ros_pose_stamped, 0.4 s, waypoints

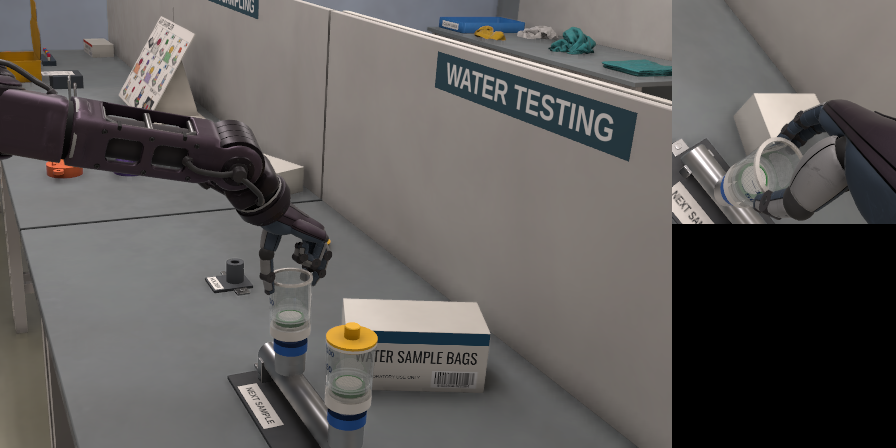R 312 -555 177, -1 0 -100, 100 -2 -1, 46, tips 12 8 104, 20 66 105, 5 67 105, -9 36 47, -19 35 42. Base. Camera -270 -1314 607, 61 71 -35, 77 -64 5
pose: {position: {x: 0.3121, y: -0.5545, z: 0.1772}, orientation: {x: -0.713, y: -0.701, z: 0.004, w: 0.002}}
gripper: {position: 0.0460}
thumb: {thumb_x: 0.0123, thumb_y: 0.0082, thumb_z: 0.1042}
index: {index_x: 0.0203, index_y: 0.0662, index_z: 0.1047}
middle: {middle_x: 0.0050, middle_y: 0.0675, middle_z: 0.1045}
ring: {ring_x: -0.0089, ring_y: 0.0356, ring_z: 0.0469}
little: {little_x: -0.0188, little_y: 0.0348, little_z: 0.0425}
base: {forward: 0.0000, left: 0.0000, turn_left: 0.000}

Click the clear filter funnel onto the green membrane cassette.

pose: {position: {x: 0.3118, y: -0.5547, z: 0.1762}, orientation: {x: -0.713, y: -0.701, z: 0.005, w: 0.002}}
gripper: {position: 0.0388}
thumb: {thumb_x: 0.0122, thumb_y: 0.0072, thumb_z: 0.1042}
index: {index_x: 0.0203, index_y: 0.0674, index_z: 0.1048}
middle: {middle_x: 0.0051, middle_y: 0.0686, middle_z: 0.1046}
ring: {ring_x: -0.0091, ring_y: 0.0358, ring_z: 0.0467}
little: {little_x: -0.0185, little_y: 0.0348, little_z: 0.0424}
